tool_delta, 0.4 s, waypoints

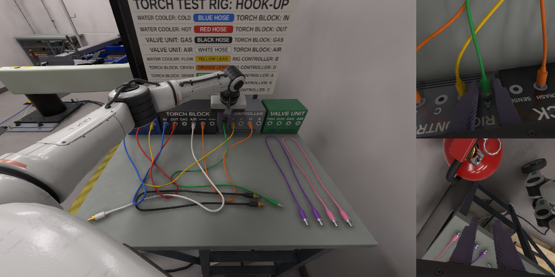R 427 306 -4, -10 98 17, -86 0 -50, 27. L 73 410 578, -2 93 36, -100 -1 -2, 27. Base. Head 28 41. Camera 488, 0 65 76, 100 0 0

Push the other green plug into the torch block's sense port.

R500500500 L502500483500501500500 B500500500
